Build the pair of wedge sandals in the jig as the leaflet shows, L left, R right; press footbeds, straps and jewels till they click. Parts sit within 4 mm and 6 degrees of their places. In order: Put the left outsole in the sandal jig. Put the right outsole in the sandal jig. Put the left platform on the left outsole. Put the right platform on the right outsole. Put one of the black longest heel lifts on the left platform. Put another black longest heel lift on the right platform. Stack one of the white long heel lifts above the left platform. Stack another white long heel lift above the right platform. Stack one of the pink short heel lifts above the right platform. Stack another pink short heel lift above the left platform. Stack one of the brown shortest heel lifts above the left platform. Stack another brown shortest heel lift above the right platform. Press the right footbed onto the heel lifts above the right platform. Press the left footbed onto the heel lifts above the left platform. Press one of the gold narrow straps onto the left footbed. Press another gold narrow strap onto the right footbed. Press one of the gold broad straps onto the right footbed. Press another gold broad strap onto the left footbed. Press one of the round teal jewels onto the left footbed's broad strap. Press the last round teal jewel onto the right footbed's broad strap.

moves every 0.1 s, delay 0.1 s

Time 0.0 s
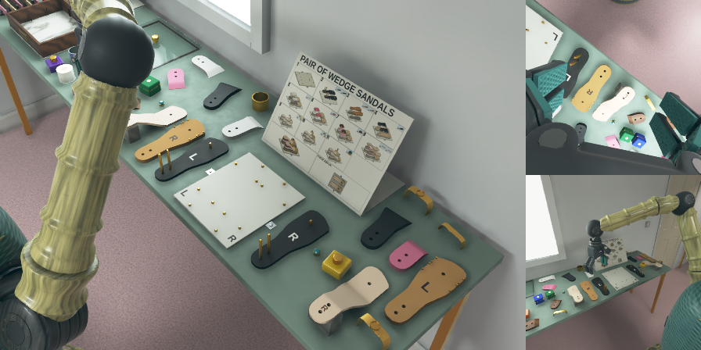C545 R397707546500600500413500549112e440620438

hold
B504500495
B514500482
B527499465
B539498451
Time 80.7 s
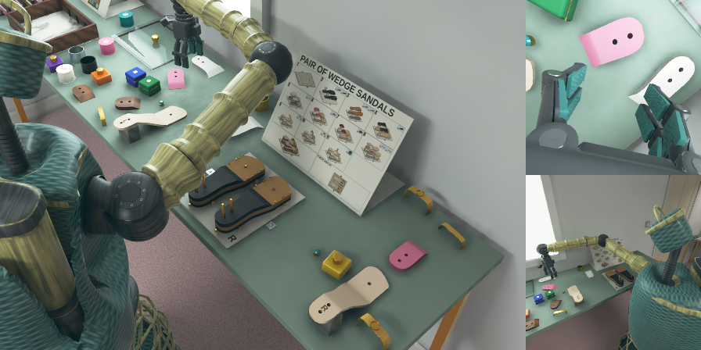C545 R435761660500600499553501585077e504703559

R509504549501521499500e466505521
R507509543501513499500e468509519
R506516534502506499500e474513517
R505521526
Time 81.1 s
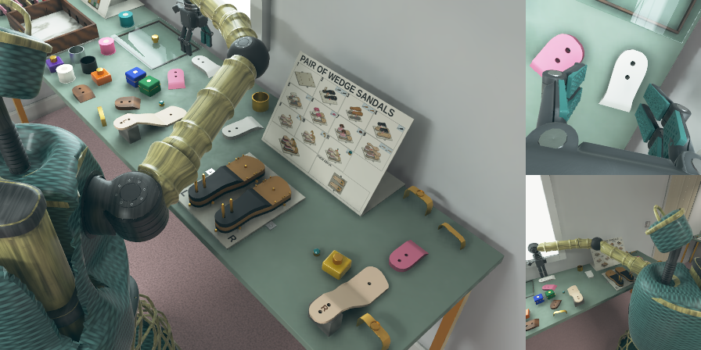C545 R440764681500600499574501567077e489706569

R502520514
R500515505
R500508501
hold
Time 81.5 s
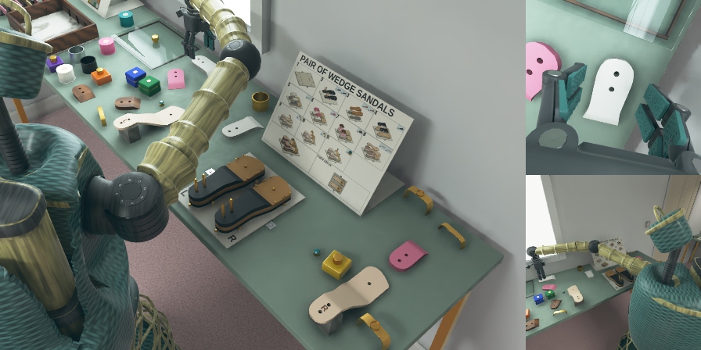C545 R441772686500600500574500567077e483710573

hold
hold
R499505499
R500511499
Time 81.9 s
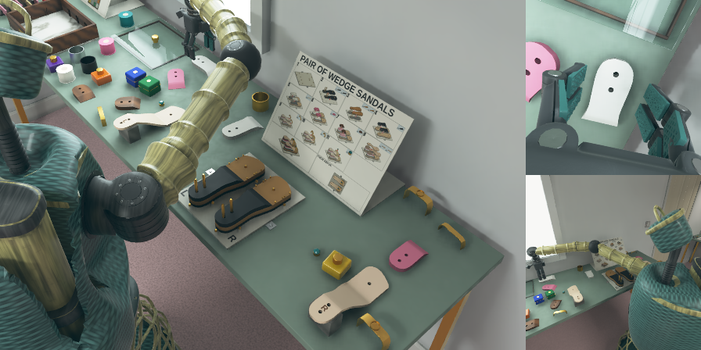C545 R441773686500600501574499567077e483711573

R500516499
R500516499e502510502
R499513499
R499510500
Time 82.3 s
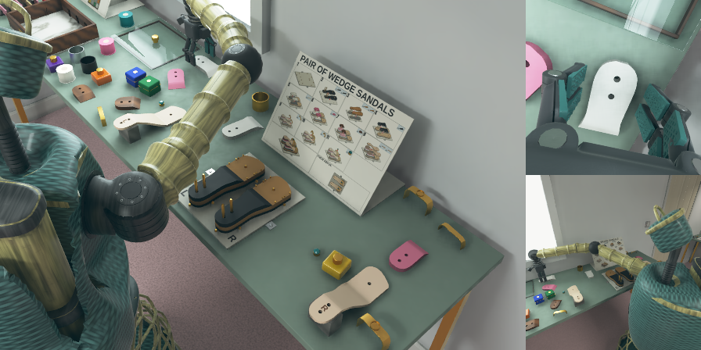C545 R441780686500600501574499567077e484714573

R499508500
R500507500
R500504499
hold
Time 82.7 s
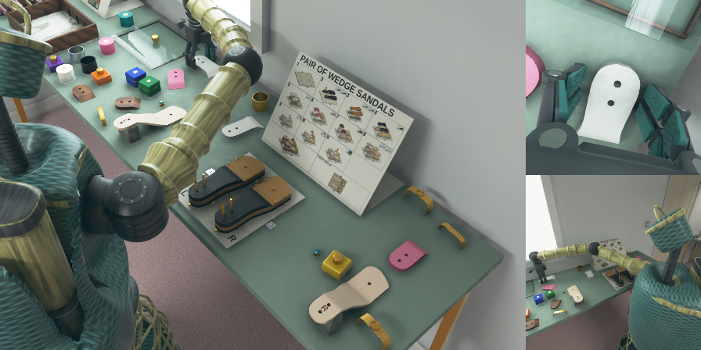C545 R441783686500600501574499567077e484715573

hold
R499499500499500500488
hold
hold
